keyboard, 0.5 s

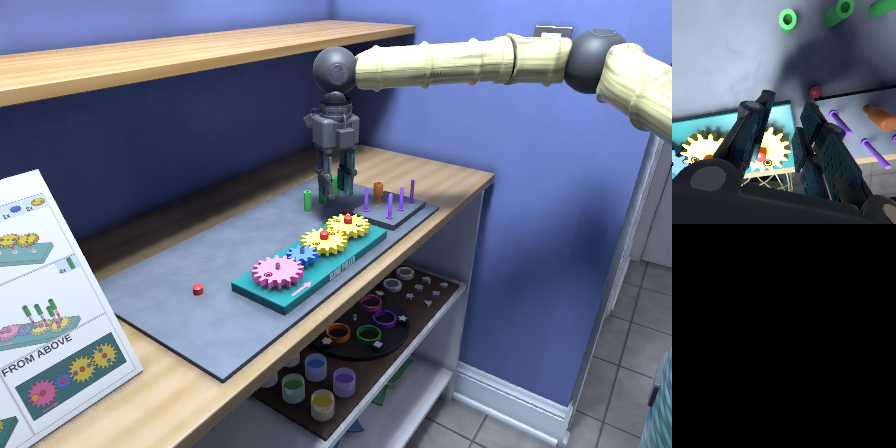R 1 391 948, 0 100 -1, 88 0 47, 31. Base. Camera 491, 0 45 89, 100 0 0

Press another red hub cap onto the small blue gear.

> d7 f35 w48 q24 j1
